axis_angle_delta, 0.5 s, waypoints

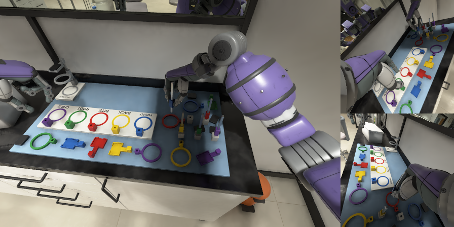R 465 38 145, -21 15 -97, 60 80 0, 2, tips 15 34 124, 17 58 125, 6 45 63, -10 42 57. L 351 369 215, 0 0 -100, -84 54 0, 17, tips 15 -24 124, 15 -69 126, 6 -44 74, -10 -41 66. Base. Head 6 49. Camera 106 8 497, 65 7 -75, 10 -99 0

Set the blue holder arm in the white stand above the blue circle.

right position: -3.7 7.3 -0.4; rotation: 0.01 0.00 -1.00 37.1; gripper: 0.0; thumb: 0.2 1.1 -0.3; index: 0.2 -1.1 -0.4; middle: 0.0 0.0 0.0; ring: 0.0 0.0 0.0
left position: 0.0 0.0 0.0; gripper: 1.7; thumb: 0.0 0.0 0.0; index: 0.0 0.0 0.0; middle: 0.0 0.0 0.0; ring: 0.0 0.0 0.0
base: 0.0 0.0 0.0
head: -0.1 -0.2
